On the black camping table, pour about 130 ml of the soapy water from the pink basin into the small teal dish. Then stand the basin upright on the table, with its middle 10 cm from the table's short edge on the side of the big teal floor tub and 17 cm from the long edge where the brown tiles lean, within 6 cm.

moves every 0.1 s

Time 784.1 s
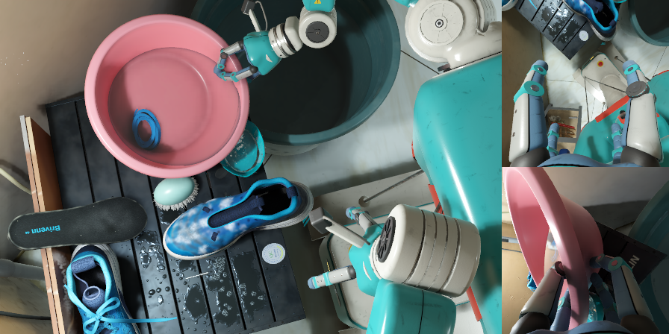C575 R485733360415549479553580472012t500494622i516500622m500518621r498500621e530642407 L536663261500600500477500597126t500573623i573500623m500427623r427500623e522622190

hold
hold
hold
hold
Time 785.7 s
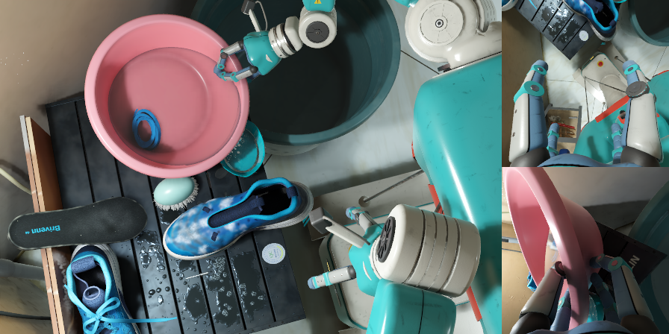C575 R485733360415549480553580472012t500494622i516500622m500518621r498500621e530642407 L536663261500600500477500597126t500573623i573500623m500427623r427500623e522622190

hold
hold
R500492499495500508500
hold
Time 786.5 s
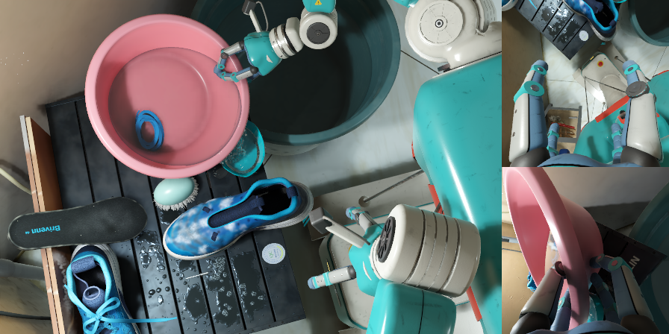C575 R485733360415548480552581473012t500494622i516500622m500518621r498500621e530642407 L536663261500600500477500597126t500573623i573500623m500427623r427500623e522622190

hold
hold
hold
hold
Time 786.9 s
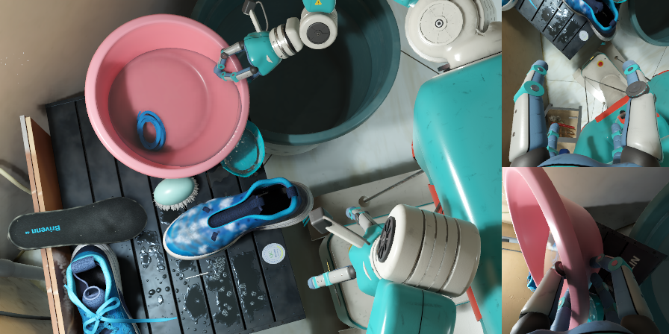C575 R485733360415548480552581473012t500494622i516500622m500518621r498500621e530642407 L536663261500600500477500597126t500573623i573500623m500427623r427500623e522622190

hold
hold
hold
hold
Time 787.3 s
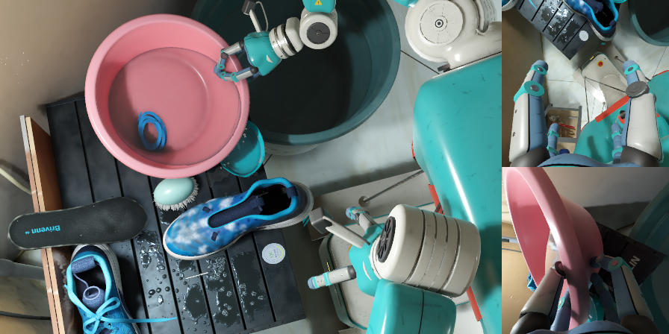C575 R485733360415548480552581472012t500494622i516500622m500518621r498500621e530642407 L536663261500600500477500597126t500573623i573500623m500427623r427500623e522622190

hold
hold
hold
hold
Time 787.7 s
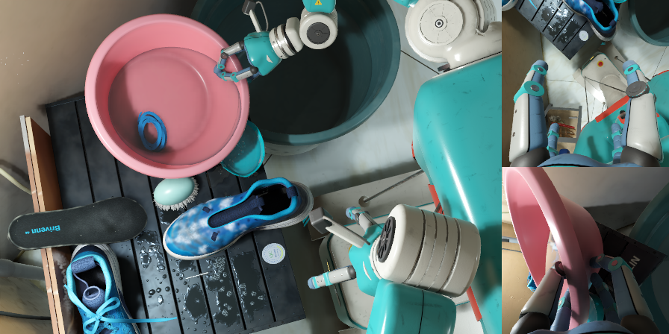C575 R485733360415548480552581472012t500494622i516500622m500518621r498500621e530642407 L536663261500600500477500597126t500573623i573500623m500427623r427500623e522622190

hold
hold
hold
hold
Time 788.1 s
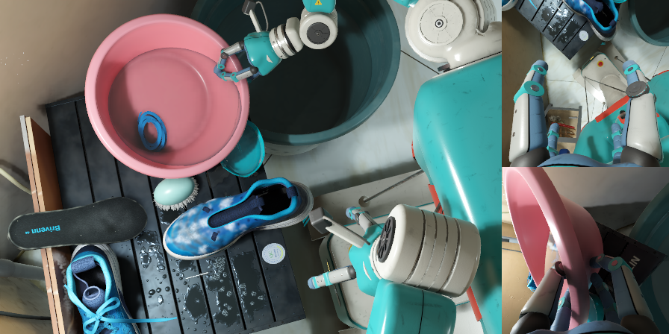C575 R485733360415548480552581472012t500494622i516500622m500518621r498500621e530642407 L536663261500600500477500597126t500573623i573500623m500427623r427500623e522622190

hold
hold
hold
hold
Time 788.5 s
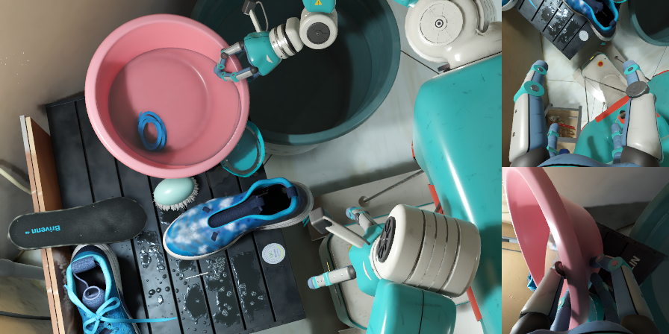C575 R485733360415548480552581472012t500494622i516500622m500518621r498500621e530642407 L536663261500600500477500597126t500573623i573500623m500427623r427500623e522622190

hold
hold
hold
hold
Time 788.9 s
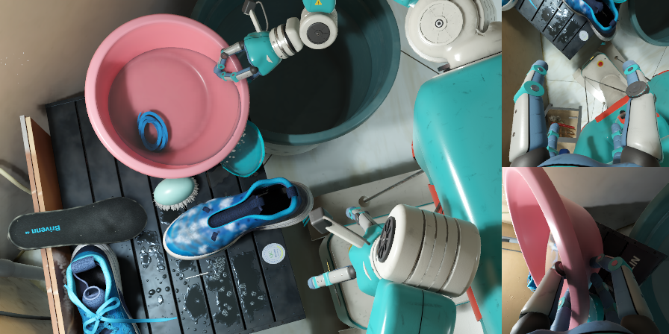C575 R485733360415548480552581472012t500494622i516500622m500518621r498500621e530642407 L536663261500600500477500597126t500573623i573500623m500427623r427500623e522622190

hold
R500491500495500506500
R500492500494500505500
R500492500493501504500
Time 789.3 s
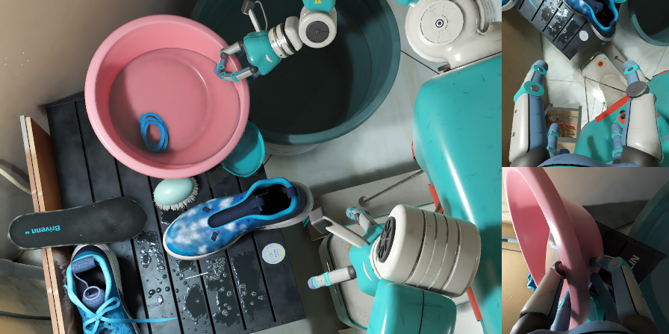C575 R485733360416550479554579472012t500494622i516500622m500518621r498500621e530642407 L536663261500600500477500597126t500573623i573500623m500427623r427500623e522622190

R500492500492501503500
R500492500491500502500
R499492499491500501500
R494490498490500500500
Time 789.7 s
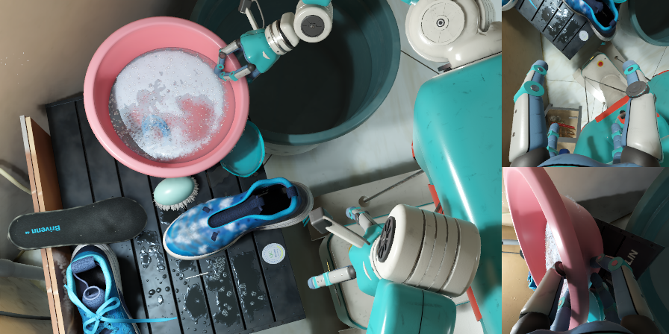C575 R485733360420555477560573468012t500493622i516500622m500518621r498500621e532639408 L536663261500600500477500597126t500573623i573500623m500427623r427500623e522622190

R489489497490500500500
R483490495491500500500
R479493492491500500500
R477493490491501500500
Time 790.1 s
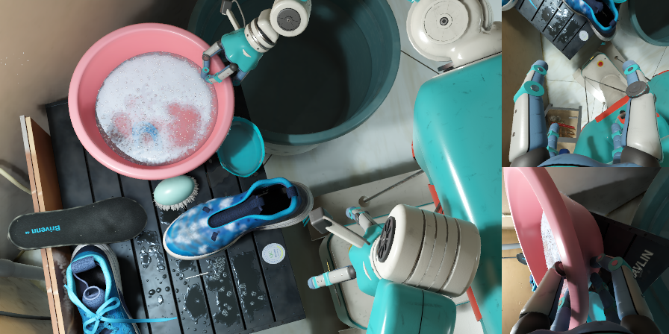C575 R477733358428563471569561462011t500494622i517500622m500518621r498500621e533636408 L536663261500600500477500597126t500573623i573500623m500427623r427500623e522622190

R477492490492501501500
R478493490493500502500
R479493491493500503500e488499494
R483494492494500504500e486501492
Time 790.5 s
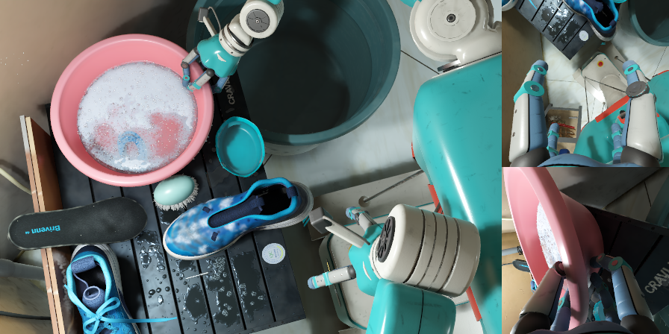C575 R468735354435569468575552459011t500494622i517500622m500518621r498500621e528636405 L536663261500600500477500597126t500573623i573500623m500427623r427500623e522622190

R487494494494500506500e490504495 Le499500500
R492494495495501507500e495506498 L502498500
R496494497496501507500e498506500 Le499501500
R498494498497500507500e499506500 Le499501500
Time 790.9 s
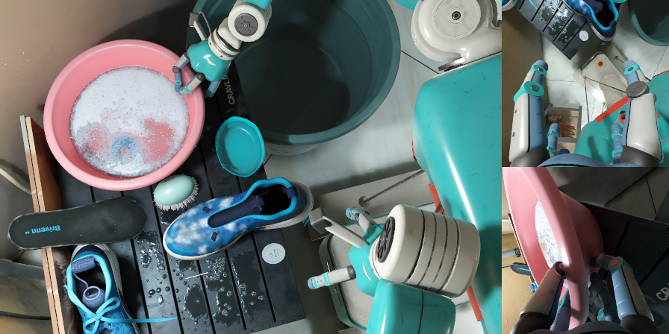C575 R465736353436570467576550458011t500494622i517500622m500518621r498500621e523636403 L536663261500600500477500597126t500573623i573500623m500427623r427500623e522622191

R500495499e502501503
R501496500497501507500e501506502
R501495500497501506500e501505502 Le500498499
R502495500e504500504
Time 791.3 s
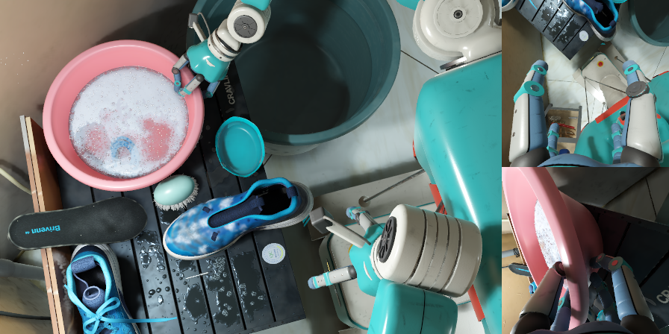C575 R465737353436570468576550459010t500494622i516500622m500517621r498500621e522637402 L536663261499600500477500597126t500573623i573500623m500427623r427500623e522622190

R502495500e506500504
Re506500504
Re503506503 Le501499500
Re506501505
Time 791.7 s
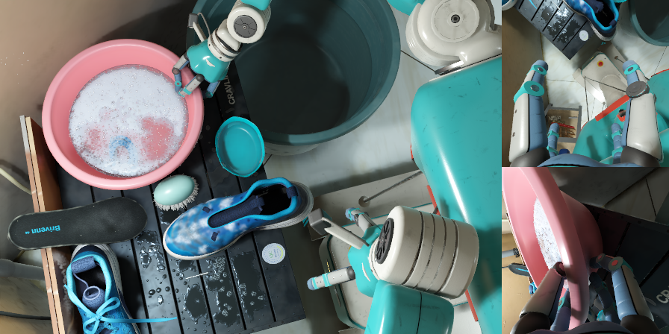C575 R465737353436570468576550459008t500495621i516500621m500516620r497500621e523637402 L535663261499600500476500597126t500573623i573500623m500427623r427500623e522623191

Re504500503
hold
hold
R502493501495500507500
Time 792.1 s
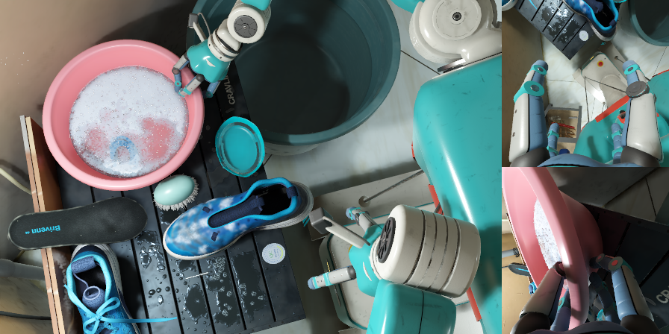C575 R465737353436570468576550459009t500494622i516500621m500516620r497500621e522637402 L536663261500600500477500597126t500573623i573500623m500427623r427500623e522622190

hold
hold
hold
R502493501495500507500t500530472r536500458
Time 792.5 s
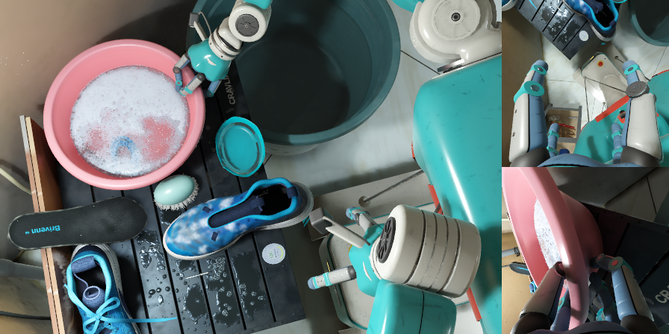C575 R465737353436569466576550459009t500494622i516500621m500516620r497500621e523637403 L536663261500600500477500597126t500573623i573500623m500427623r427500623e522622191

Rt500529472r535500458
Rm500463467
Rt500528472
hold
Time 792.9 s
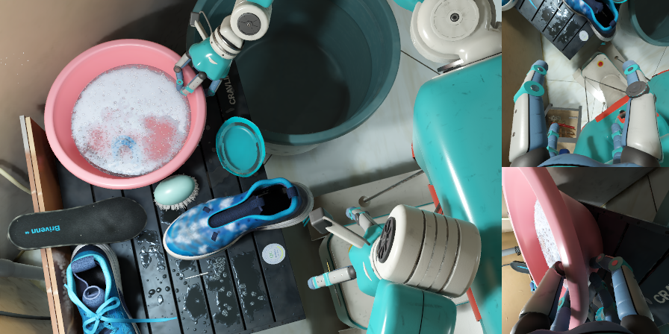C575 R466737354436569466576550459009t500494621i516500621m500516620r497500621e524637403 L536663261500600500477500597126t500573623i573500623m500427623r427500623e522622191

R498498498502501499500t500521480i465500472m500468475r528500468
R498499497504502498500t500497496i490500493m500491495r504500492
R499499498t500468502i523500502m500523503r470500503
R501499498t500456503i535500503m500534504r453500504
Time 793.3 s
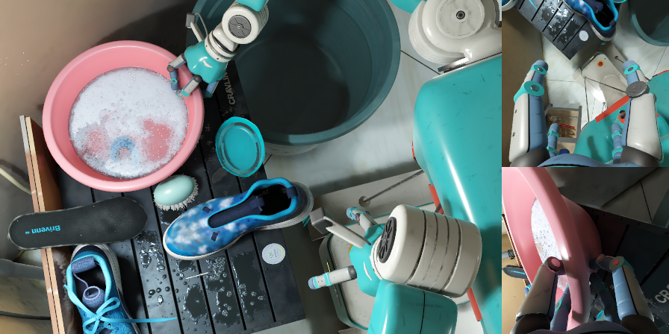C575 R464736353438572470577550461029t500479622i520500621m500521621r487500621e521636401 L536663261499600500477500597126t500573623i573500623m500427623r427500623e522622190

Rt500455502i541500502m500540503r446500502
R504501500499500500500t500476500i524500501m500524501r467500500
Rt500493499i509500499m500509500r488500498
hold
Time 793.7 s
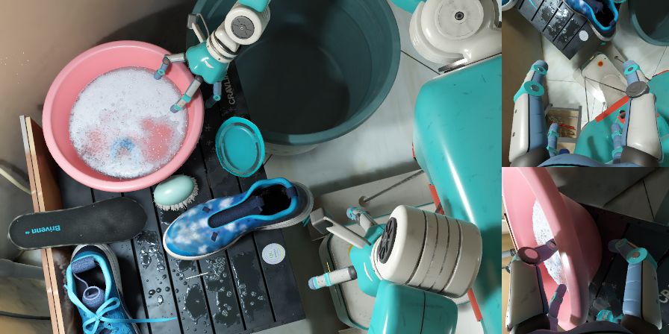C575 R465737353437572469577550460091t500447623i550500623m500551623r447500623e521636402 L536663261500600500477500597126t500573623i573500623m500427623r427500623e522622190

Rt500503500i499500500m500498500r503500500
R501499500i499500500
Re502503502
R500498500t500501500
